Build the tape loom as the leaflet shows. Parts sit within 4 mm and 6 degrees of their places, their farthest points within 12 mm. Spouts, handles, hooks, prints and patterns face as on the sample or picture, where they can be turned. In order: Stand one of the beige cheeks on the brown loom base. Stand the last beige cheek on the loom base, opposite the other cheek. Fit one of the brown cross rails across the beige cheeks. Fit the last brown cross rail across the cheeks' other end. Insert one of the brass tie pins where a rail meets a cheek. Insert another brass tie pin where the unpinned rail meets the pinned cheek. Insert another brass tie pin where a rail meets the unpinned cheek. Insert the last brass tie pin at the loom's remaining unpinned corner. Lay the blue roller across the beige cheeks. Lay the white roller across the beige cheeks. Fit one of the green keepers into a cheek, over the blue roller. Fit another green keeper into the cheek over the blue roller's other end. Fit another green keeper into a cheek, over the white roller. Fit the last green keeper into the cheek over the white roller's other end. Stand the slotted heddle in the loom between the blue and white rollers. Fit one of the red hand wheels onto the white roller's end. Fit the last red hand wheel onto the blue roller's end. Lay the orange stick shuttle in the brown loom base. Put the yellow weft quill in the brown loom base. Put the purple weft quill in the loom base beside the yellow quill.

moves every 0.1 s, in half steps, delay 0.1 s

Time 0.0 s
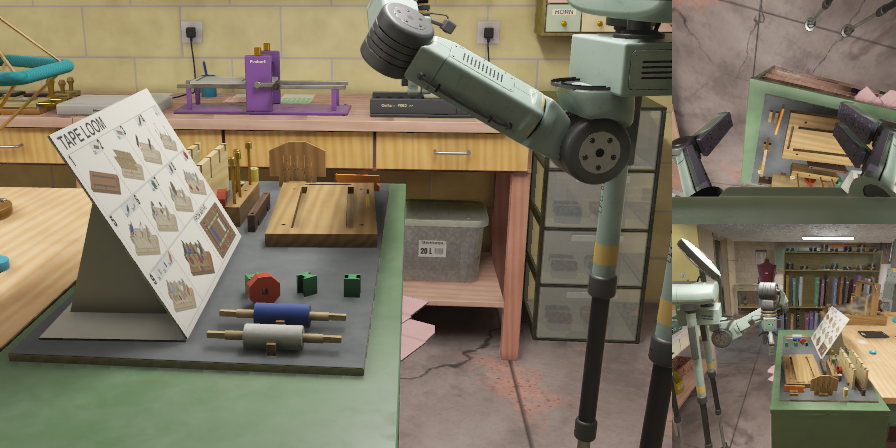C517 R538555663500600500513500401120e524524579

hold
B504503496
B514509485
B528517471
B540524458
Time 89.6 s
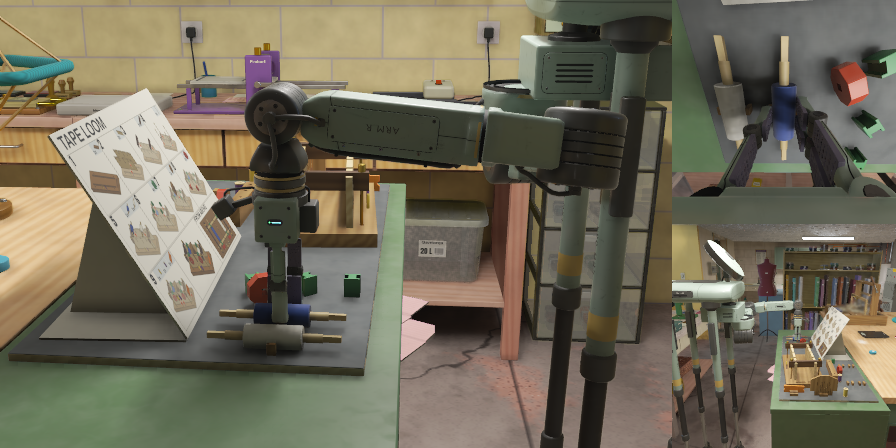C517 R483600489500600500509500600029e573548482

R500496500
R500482500
R500458507
R503434520
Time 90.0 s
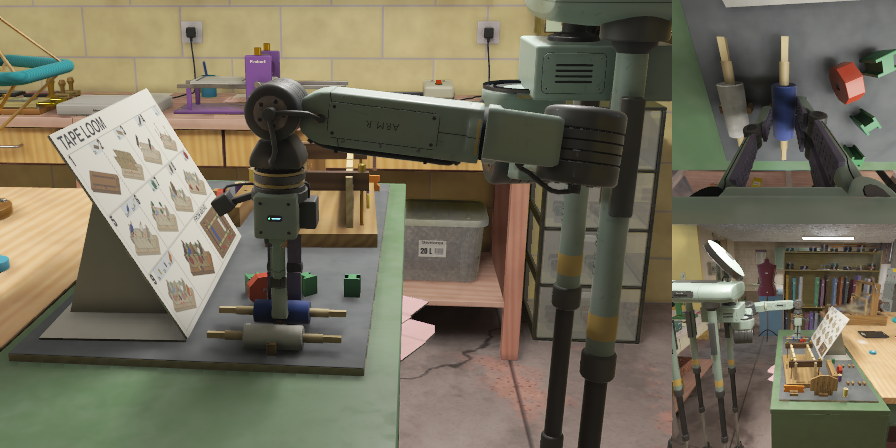C517 R483597489500600500509500600028e573547482

R503424542501500498500
R507432570503498500500
R509440592503498500500
R512454598504498498500
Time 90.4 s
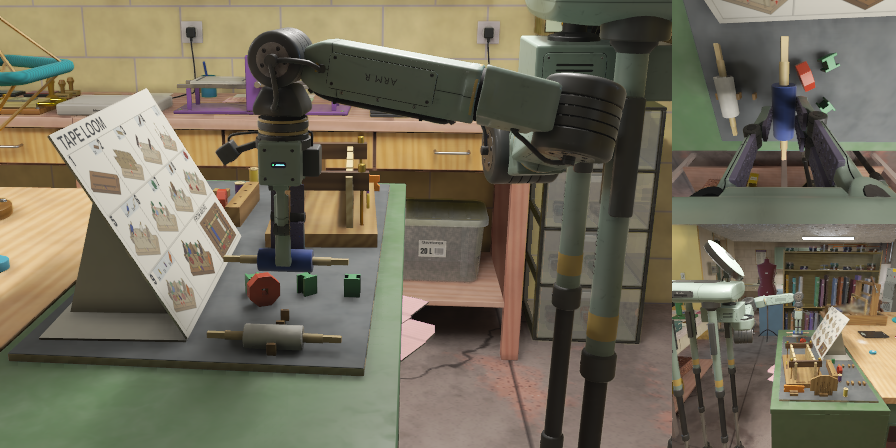C517 R484582501499600501508499600028e572540484

R511462606504498498500
R510470610504498501500
R510474610504498501500
R511478613506498499500e461490509
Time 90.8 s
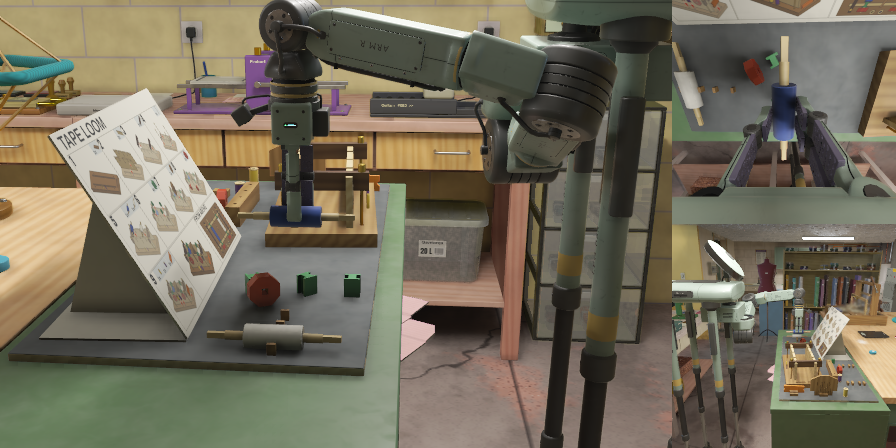C517 R487575523499600502506498600028e569533487

R511480613504498498500e448502506
R510482610504498498500e446498509
R511480613506498499500e434504511
R512480611504498501500e435496517
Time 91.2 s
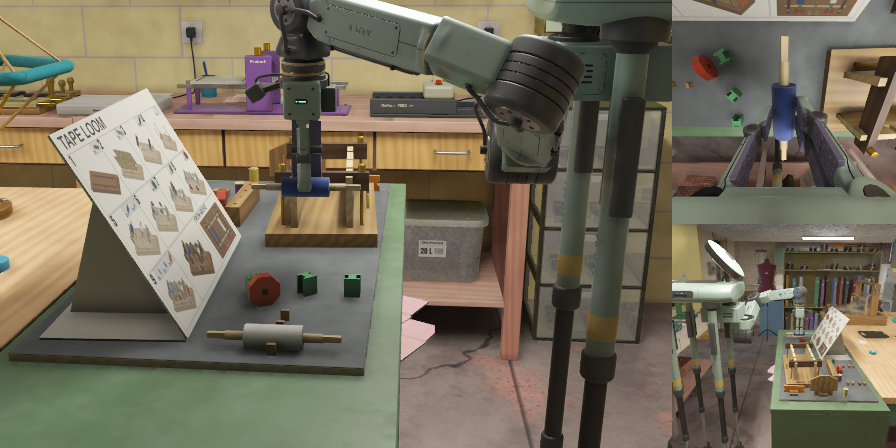C517 R489570547500600505505495600028e560530489

R510482610504496501500
R511480613e432478534
R511482613504498498500e421488539
R512486611506498499500e415500541
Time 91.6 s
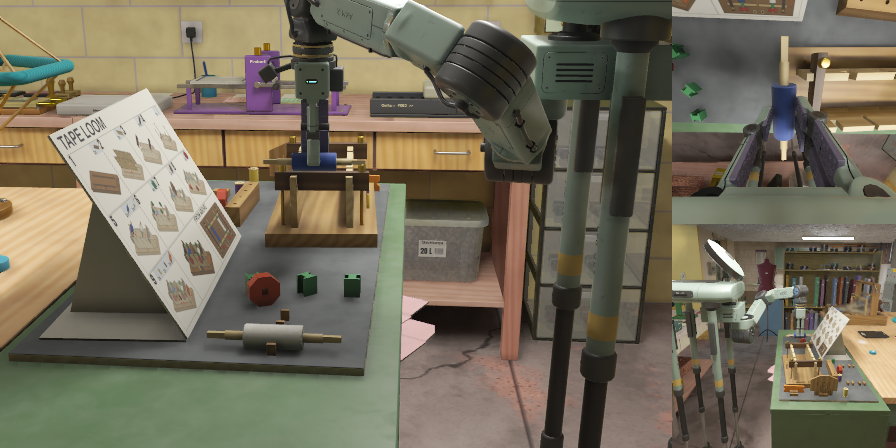C517 R491566571500600506503494600028e546527495

R509496602e419506542
R509508589e432504541
R507520565e442518531
R504528535e459530512
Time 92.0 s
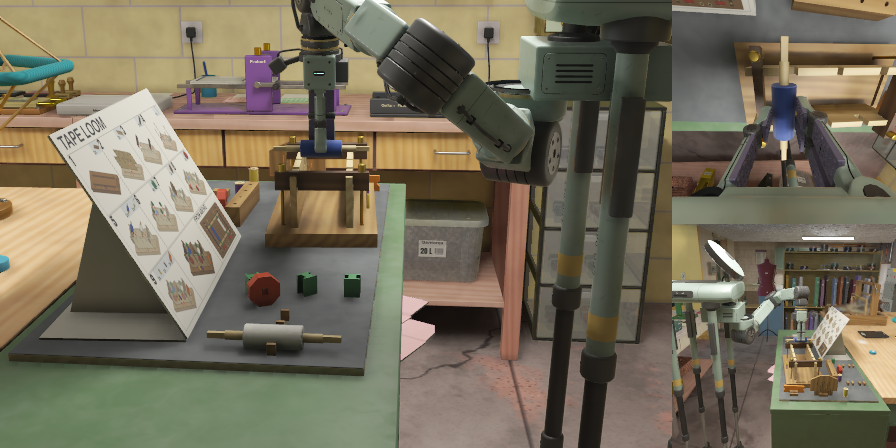C517 R494566591500600508502492600028e529527504

R500530513
R499520504
R500510500
hold
